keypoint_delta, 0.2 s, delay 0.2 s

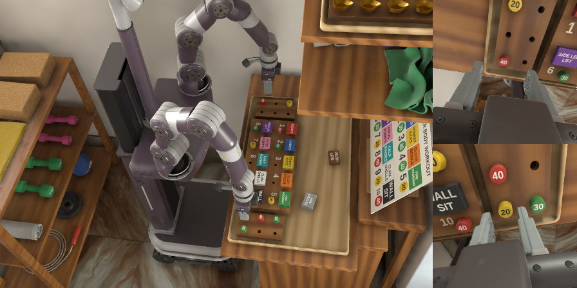R -60 1595 839, -1 100 0, -16 0 -99, 36. L 57 1525 1368, -1 100 -1, -17 -1 -99, 60. Base. Camera 2443, -8 81 58, 99 10 0

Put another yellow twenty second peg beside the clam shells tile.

R500524499500500500499500500 L500500500 B500500500
